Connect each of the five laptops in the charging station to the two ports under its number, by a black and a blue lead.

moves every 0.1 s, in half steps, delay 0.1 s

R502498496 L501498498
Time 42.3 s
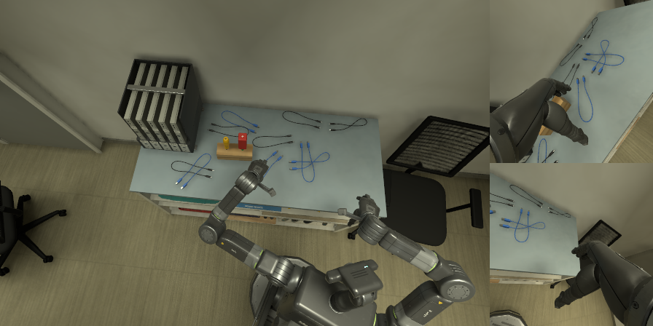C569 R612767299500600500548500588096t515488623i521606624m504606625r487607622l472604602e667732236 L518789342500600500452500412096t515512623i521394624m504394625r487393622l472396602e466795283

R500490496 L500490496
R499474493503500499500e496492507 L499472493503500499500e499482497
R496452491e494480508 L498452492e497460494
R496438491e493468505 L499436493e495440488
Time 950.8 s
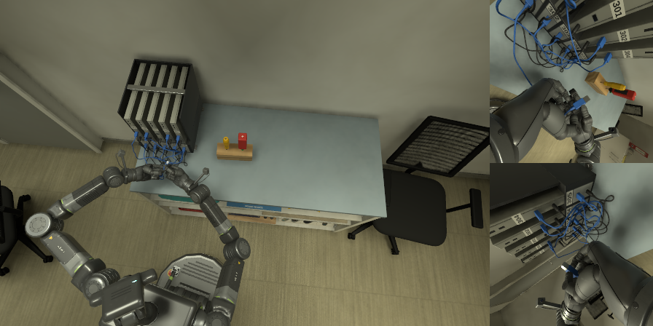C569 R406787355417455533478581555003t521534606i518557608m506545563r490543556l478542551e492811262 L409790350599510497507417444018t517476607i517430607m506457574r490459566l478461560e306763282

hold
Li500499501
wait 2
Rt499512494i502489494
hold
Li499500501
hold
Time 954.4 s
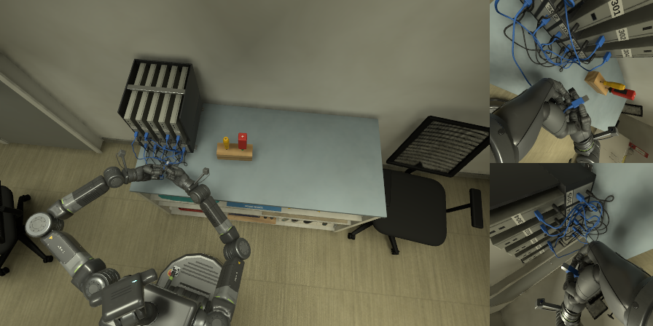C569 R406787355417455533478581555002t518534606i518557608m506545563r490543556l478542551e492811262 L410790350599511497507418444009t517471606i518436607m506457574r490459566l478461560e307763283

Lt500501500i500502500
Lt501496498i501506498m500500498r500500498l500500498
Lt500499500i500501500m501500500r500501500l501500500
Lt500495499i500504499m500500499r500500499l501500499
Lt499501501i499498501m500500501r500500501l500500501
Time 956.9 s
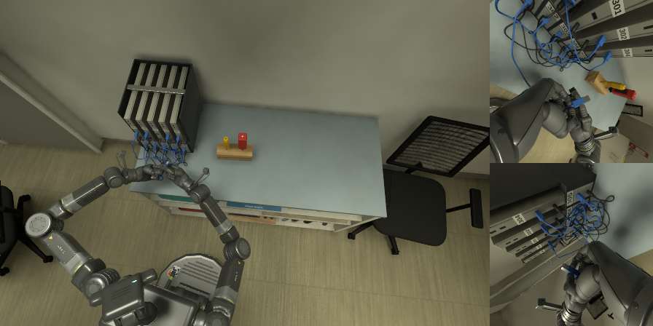C569 R406787355417455533478580555003t517534607i518557608m506545563r490543556l478542551e492811262 L410790349599511497507417444000t518461605i519445606m506457567r490460560l479461555e307763283

Lm500500497r500499497l500499498
L505494498
Lt500491495i499510495m500499498l500499498
hold
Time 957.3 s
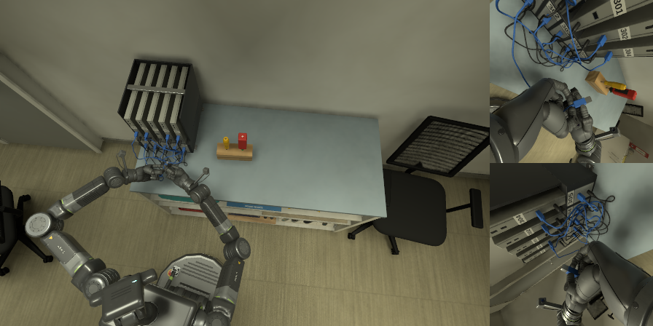C569 R407786355417455533478580556003t517533607i519557608m506545563r490543556l478542551e492811262 L410790349599511497507417445000t519461605i522446606m506456564r490459558l479459553e307763283

Lr499499499l500499498
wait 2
Lm500499499r500499499
Rt501507497i502493496
Rt500501500i500499500
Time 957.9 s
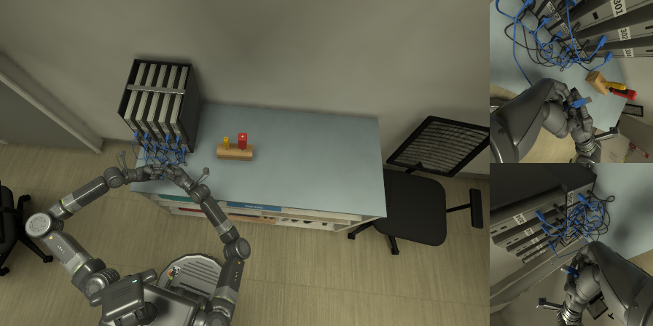C569 R407786355417455533478580555003t517533607i519557608m506545563r490543556l478542551e492811262 L410790349599511497507417444000t519461605i522446607m506455563r490458556l478458551e307763283

Rt500499500i500501500
Rt499498500i499502500
Rt500498499i500502499
Rt499498500i499503500
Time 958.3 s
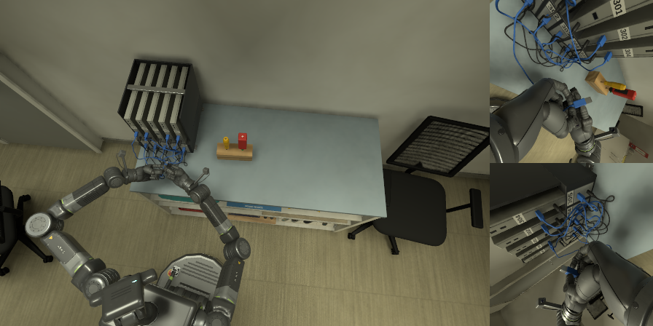C569 R406786355417455533478580555007t517530608i519559608m506545563r490543556l478542551e492811262 L410790349599511497507417444000t519461605i522446607m506455563r490457556l478458551e307763283

Rt500494500i499508499m500500502r500498502l500499501
Rt500494500m500498508r500498506l501498505
Rt500495499m500499507r500500505l500498504
Rt500499498m500499510r500500503l501498504
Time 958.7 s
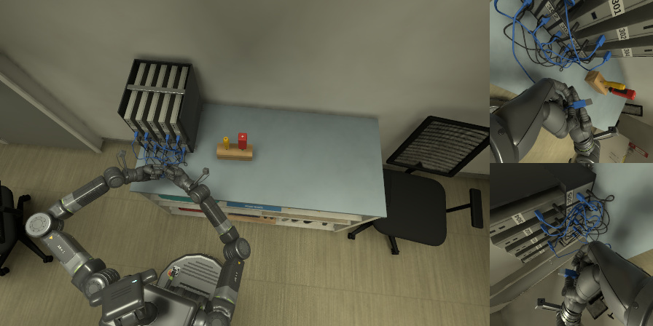C569 R406787355417455533478580555016t517524608i518565607m506544569r490541561l478540554e492811262 L410790349599510497507417444000t518461605i522446607m506455563r490457556l478458551e307763283

Rt500502499m500501508r500500502l501499504
Rt500504499m500501508r500500502l501499504
R503500495i499501501m499501506r500500502l500500503
R511504492t500503500m499501505r500500502
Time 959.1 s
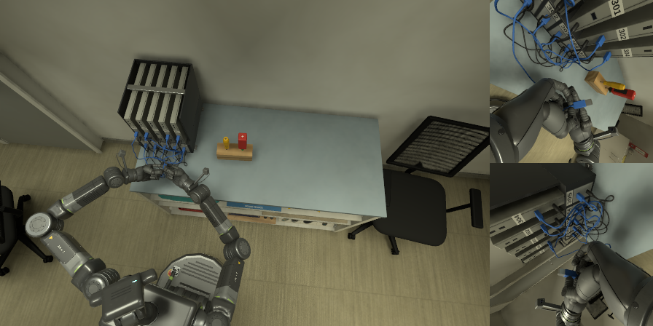C569 R406787355417455533478580555014t517526606i518566608m506544576r490541563l479539558e492812262 L410790350599511497507417444000t518461605i522446607m506455563r490457556l478458551e307763283

R525508486r500500502l500500501 L498494499
R546512477500500500500m500500503 L486486506502498501500
R556488467502498496500m500501498r500499501 L472476514501494512500
R550436461503496490500i500499499m500500495r500499501 L467468523499484531500t501493497i499507497
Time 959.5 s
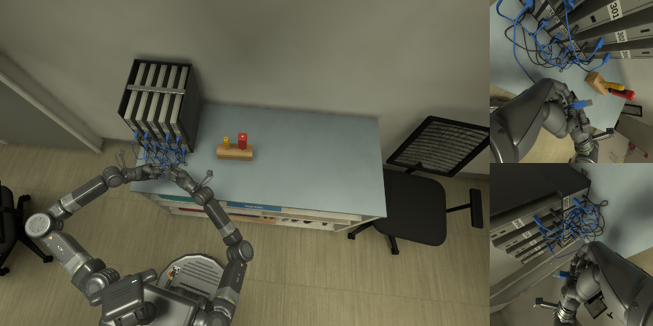C569 R413789352417456533479581555013t517528607i517567608m506544580r490541565l478539559e498814258 L408788351599512498509418444000t518461605i522446607m506455563r490457556l478458551e306763282

R541396465507494483500m500501496e555440516 L468462530497474548500t500497499i498504499r500499499
R540396485509492475500m500500498e547420527 L471462537497466560500t500495498i498505498
R544446515510492473500m500499499 L473464538497462564500t501493497i500507496e556426539
R542516545509492475500 L474462540498462567500t501492496i501509495e572416543
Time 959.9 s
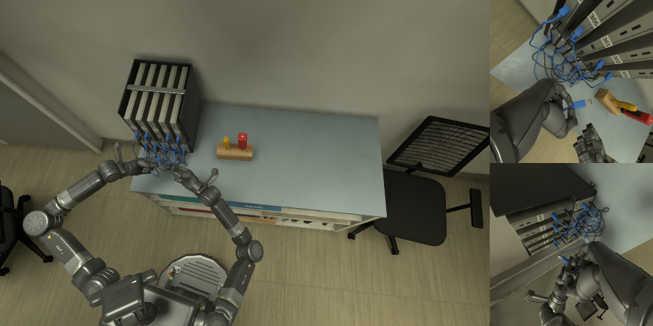C569 R421772348410466527488580558012t517528607i517566608m506544575r490540566l478539559e507802262 L401783358588546515547427451000t517462606i519446608m506455563r490457555l478458551e312753287

R533568556507494483500m500499499 L477462540498462567500t502490495
R523574551504496488500 L477464540496462566500t502489494i502510494
R514548533504498493500 L480468542497462564500i502511494
R507522513 L481476544498464563500
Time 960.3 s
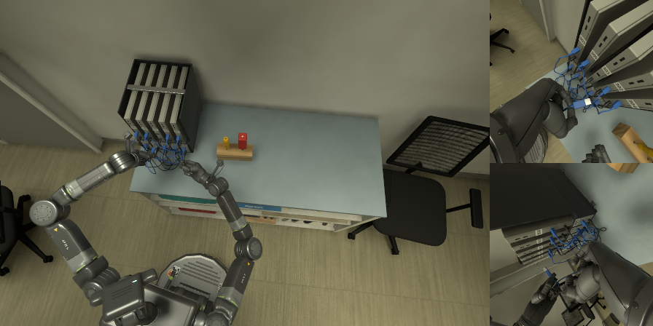C569 R426785358406474523493579561012t517528606i517566608m506543574r490540566l478539559e504802263 L395778367555577532583454468000t517461606i519446607m506455562r490457555l478458551e329738295

R502506501501500498500 L486494547499468556500
L492520548500478538500e590488532
L499540545499488522500e565508528
L500548538t501490495i500509494e536522522
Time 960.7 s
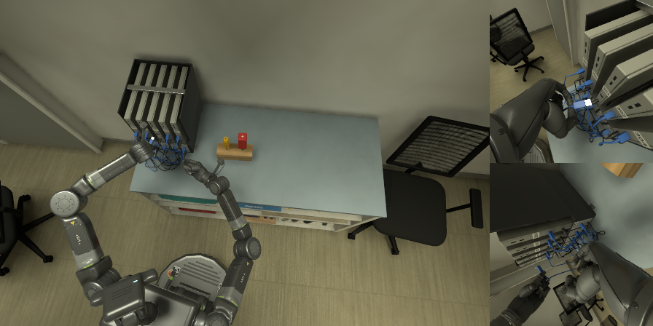C569 R426786359406475523494579561012t517528607i517566608m506543574r490540566l478539559e503803263 L392782378526589538596479483000t517461606i521447608m506455562r490457555l478458551e346734301

R500496496 L503546529t501494497i500506497e526522519
L503542520t501495498i498505498
L505536512
L503530506i499505497
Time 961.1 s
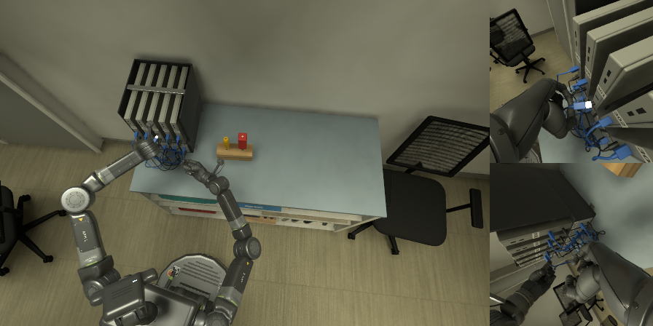C569 R426786358406475523494579561012t517528607i517566608m506543574r490540566l478539559e503803263 L392791382525589538596480483000t516462606i519446608m506455562r490457555l478458551e350738303

L503528504
L501524503
L500518500
L501508498
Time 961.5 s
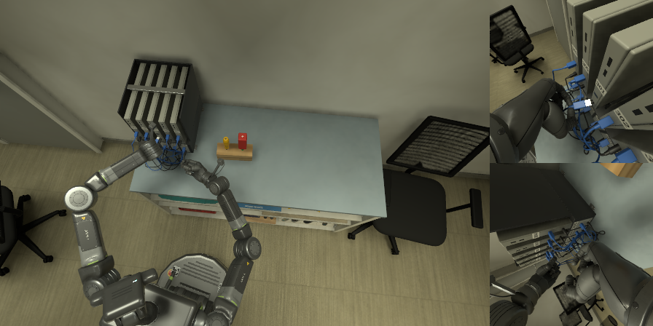C569 R426786359406475523494579561012t517528607i517566608m506543574r490540566l478539559e503803263 L392796383525589538596480483000t516462606i519446608m506455562r490457555l478458551e350741305

hold
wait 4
L501494498
hold
hold
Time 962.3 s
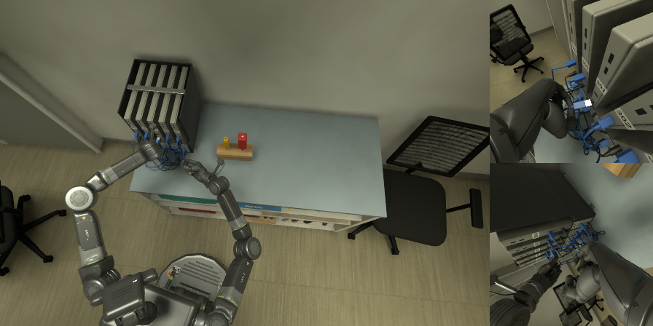C569 R426786359406475523494579561012t517528607i517566608m506543574r490540566l478539559e503803263 L392796383525589538596480483000t516462606i519446608m506455562r490457555l478458551e350741305

hold
L501496498502492496500
L502496501503484495500
L502498501504480493500
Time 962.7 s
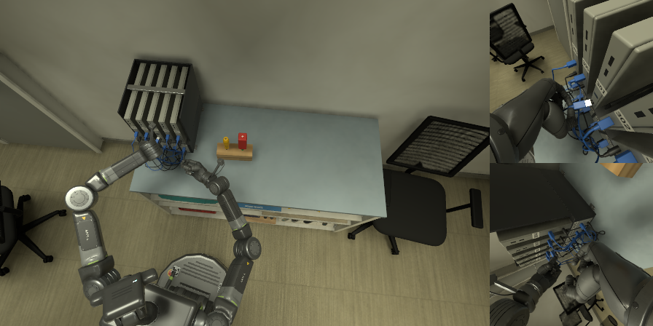C569 R426786358406475523494579561012t517528607i517566608m506543574r490540566l478539559e503803263 L392795383525588540597478487000t516462606i519446608m506455562r490457555l478458551e350741305

L502498501504480493500
L501498503505480491500
L501496503503482490500
L502498501503488495500
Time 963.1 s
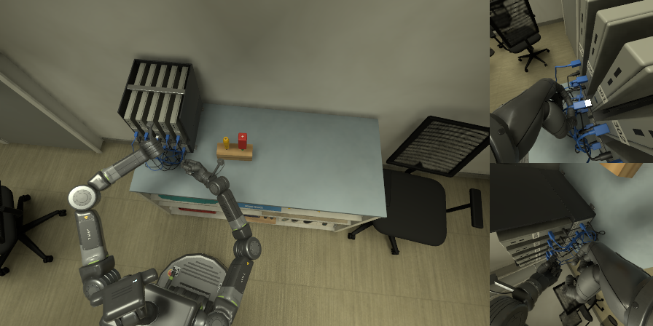C569 R426786358406475523494579561012t517528607i517566608m506543574r490540566l478539559e503803263 L393795385524586545596473499000t516462606i519446608m506455562r490457555l478458551e352742306

L501496498501494498500
hold
hold
hold
L502498501499502493500
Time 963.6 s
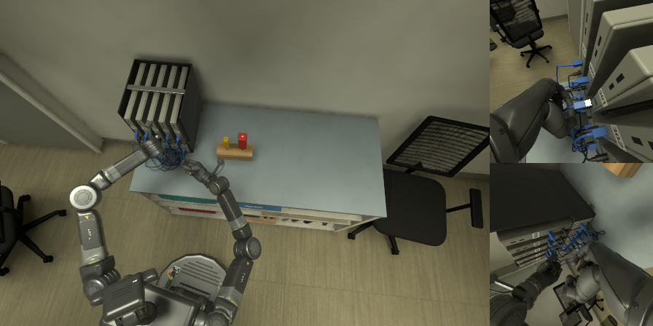C569 R426786358406475523494579561012t517528607i517566608m506543574r490540566l478539559e503803263 L392795385524586546596472502000t516462606i519446608m506455562r490457555l478458551e353742306

L503500504499502488500
L502500505499502488500
L502498505499502493500
L502496505
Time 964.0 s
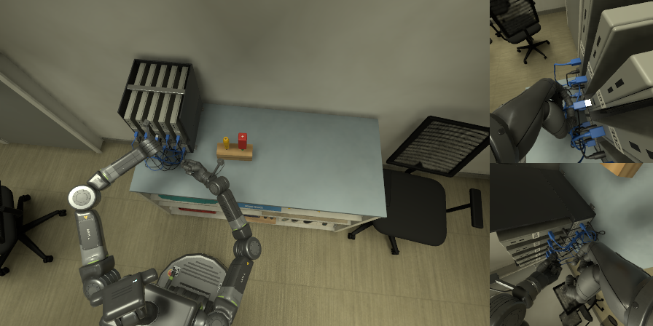C569 R426786359406475523494579561012t517528607i517566608m506543574r490540566l478539559e503803263 L393796386530584545594466501000t516462606i519446608m506455562r490457555l478458551e351743306

L502496505
L503498504
L503498504
L501496503
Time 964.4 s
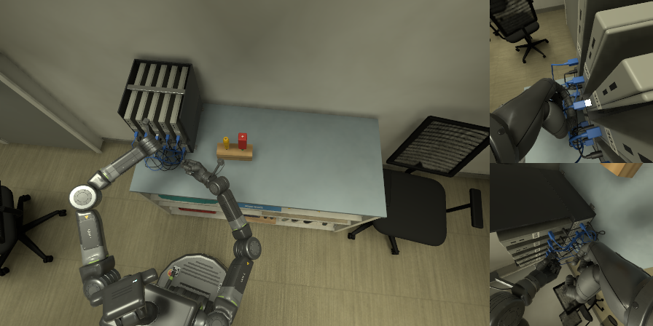C569 R426786358406475523494579561012t517528607i517566608m506543574r490540566l478539559e503803263 L393796387531584545594465501000t516462606i519446608m506455562r490457555l478458551e352744306

L501492503
L501490503t502493497i501507496
L503490504t502492496i501508495
L503492506t503491496i502509495
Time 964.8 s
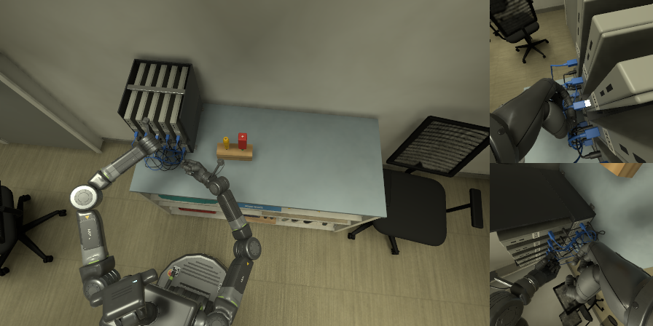C569 R426786358406475523494579561012t517528607i517566608m506543574r490540566l478539559e503803263 L393795388531584545594466501000t516462606i519446608m506455562r490457555l478458551e353744306

L503492506t503490495i502510494
L503492506t503489495i502511494e512496499
Lt503489494i501512493
hold
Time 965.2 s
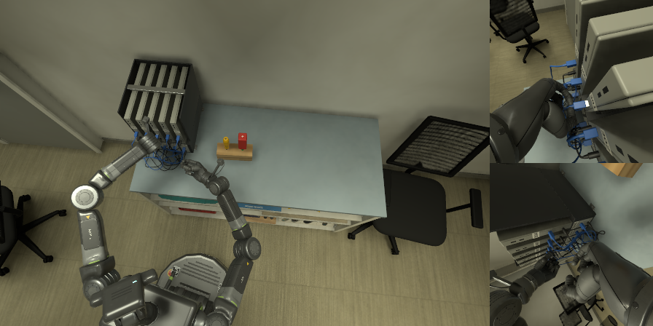C569 R426786358406475523494579561012t517528607i517566608m506543574r490540566l478539559e503803263 L393794389531584545594465501000t516461605i520446608m506455562r490457555l478458551e354743306

hold
L502496501500500500500
L503496504
L502496510
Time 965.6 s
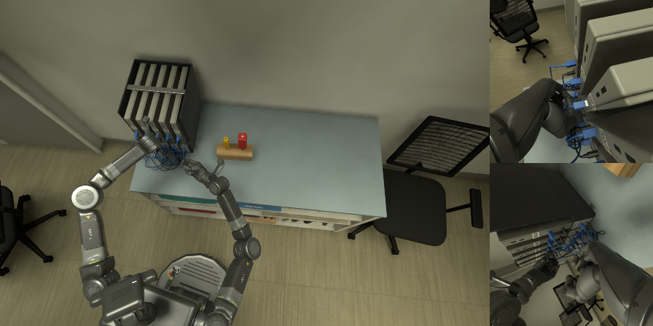C569 R426786358406475523494579561012t517528607i517566608m506543574r490540566l478539559e503803263 L393794389531584545594465501000t516461605i520446608m506455562r490457555l478458551e354743306

L503496515
L504496518
L504496518
hold
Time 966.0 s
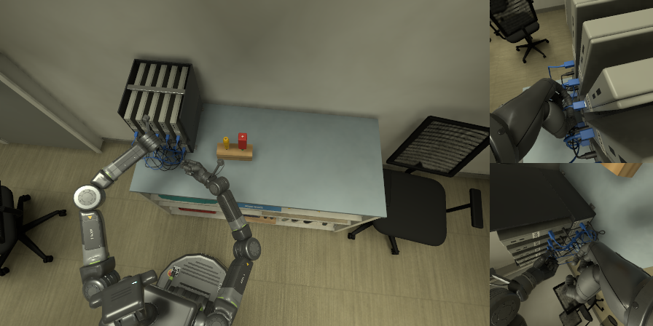C569 R426785358406475523494579561012t517528607i517566608m506543574r490540566l478539559e503803263 L393794390530584545594465502000t516461605i519446608m506455562r490457555l478458551e356744307

L501496512
L500496504
L500498500
L499498497
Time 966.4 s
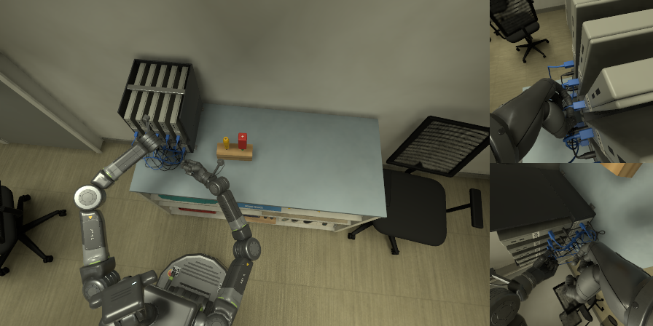C569 R426786358406475523494579561012t517528607i517566608m506543574r490540566l478539559e503803263 L393794390530584545594465502000t516461605i519446608m506455562r490457555l478458551e355744307

L498498495
hold
hold
hold
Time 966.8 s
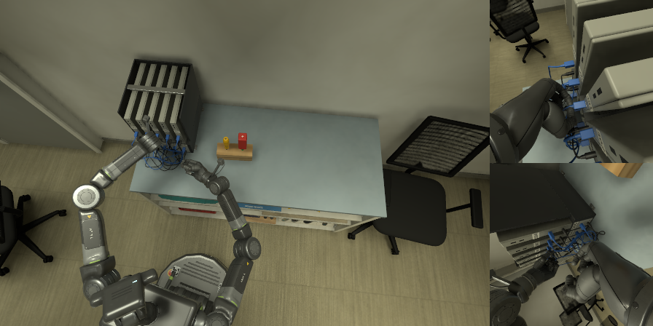C569 R426786359406475523494579561012t517528607i517566608m506543574r490540566l478539559e503803263 L393794390530584545594465501000t516461605i519447608m506455562r490457555l478458551e354744307

R500484484 Lt503491495i502509494m500500501r500500501l500500501
R497470471 Lt502497498i500502497m500501505r500502504l501502502
R496452452 Lt501505502i499493500m500502508r500503508l501502505
R496442444 L500496496t501507501i499491500m500501509r500502505l501502508
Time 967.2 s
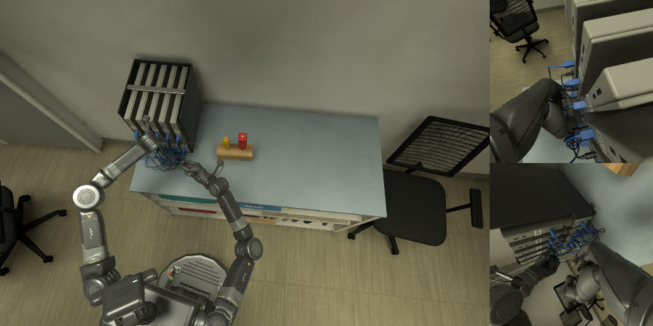C569 R426781354406475523494579561012t517528606i517566608m506543574r490540566l478539559e506802262 L393794390531584545594465501000t517462605i519445607m506456567r490459559l479460553e354743307

R497446446 Lt501508502i499491501
R498458458 Lt501506501i499492501m500500504r500500502
R499476477 Lt500502500m500500502
Li499495500r500500502
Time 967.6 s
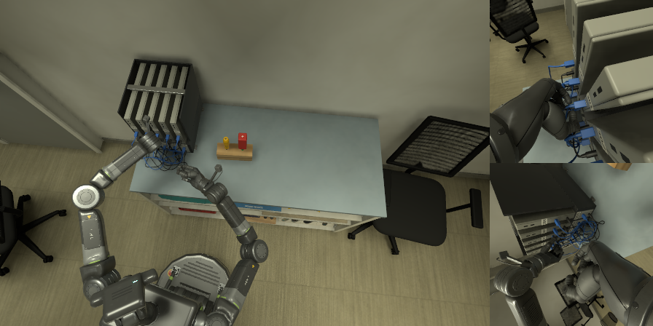C569 R425773346406475523494579561012t517528607i517566608m506543574r490540566l478539559e511800260 L394794390531584545594465501008t518470607i518436608m506457574r490460563l479461559e354743307

R499496497 L496492495r500500502
L493486492i500498500r500500502
L489470483r500500502
L485456469502504501500i500501500
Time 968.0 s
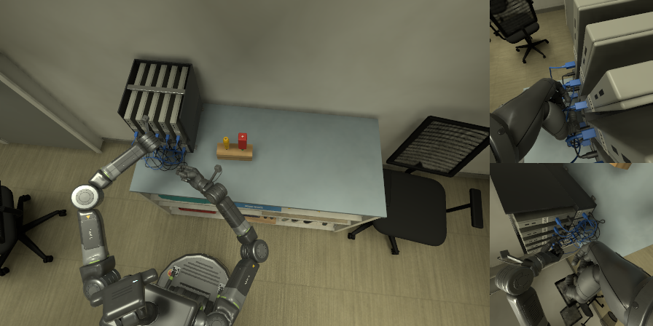C569 R425773346406475523494579561012t517528607i517566608m506543574r490540566l478539559e511800261 L392791388531584545594465501009t517470606i518434608m506456574r490460566l479461559e353742306

L483454443504516505500i500502500e441468471
L481462417507530508500i500503500e415468459
L484472394512542511500e394480448
L486474382514546512500e396490444
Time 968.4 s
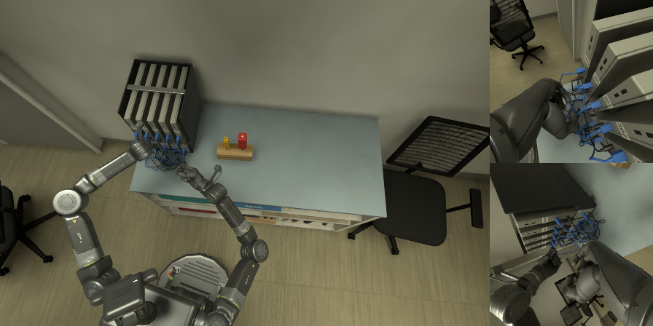C569 R425773346406475523494579561012t517528607i517566608m506543574r490540566l478539559e511800261 L389785375534583544594470484008t517470606i518436608m506456574r490460566l479461559e337737298

L489464381510538510500e414490445
L491444389505526507500
R504498497 L494438413
L496448439
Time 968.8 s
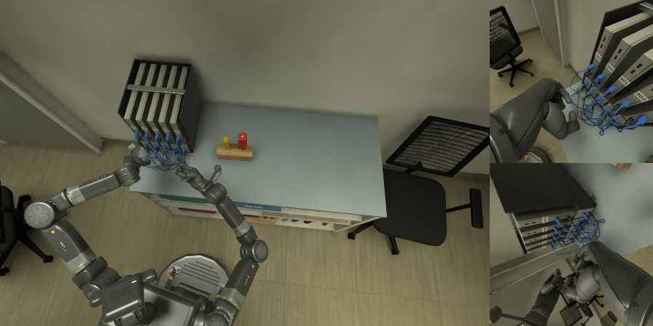C569 R425773346406475523494579561012t517528607i517566608m506543574r490540566l478539559e511800261 L387775353538583541590476464008t517470606i518436608m506456574r490460566l479461559e323735289

L499468468
L500486487499500502500
L502496496
hold
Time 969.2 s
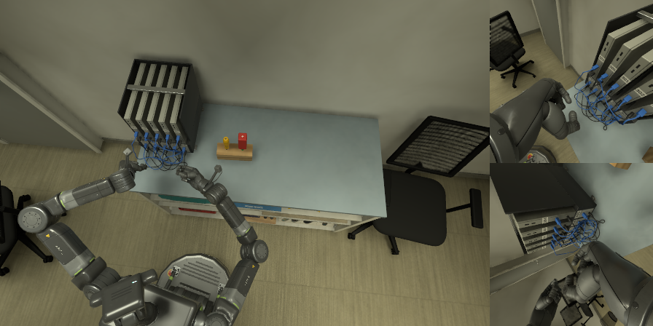C569 R425773346406475523494579561012t517528607i517566608m506543574r490540566l478539559e511800261 L386773351538583541590476465008t517470606i518436608m506456574r490460566l479461559e322734287

hold
hold
hold
hold
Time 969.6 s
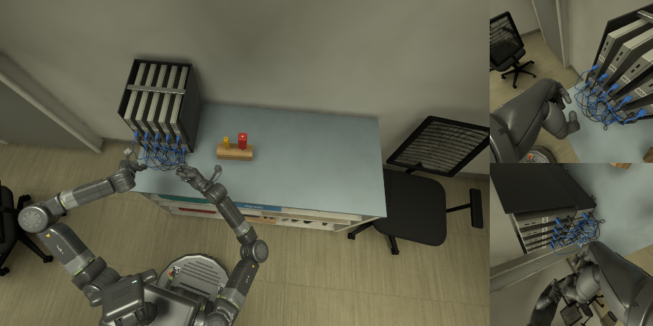C569 R425773346406475523494579561012t517528607i517566608m506543574r490540566l478539559e511800261 L386773351538583541590476465008t517470606i518436608m506456574r490460566l479461559e322734287

hold
hold
hold
hold
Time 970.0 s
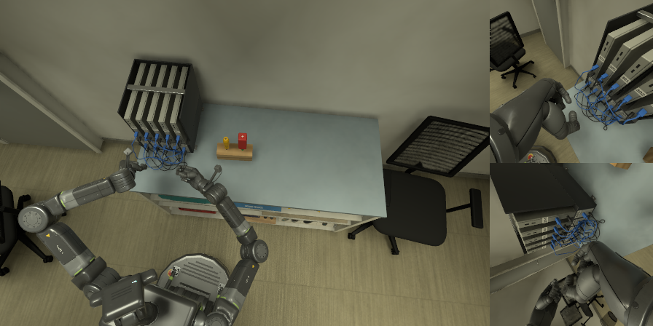C569 R425773346406475523494579561012t517528607i517566608m506543574r490540566l478539559e511800261 L386773351538583541590476465008t517470606i518436608m506456574r490460566l479461559e322734287

done
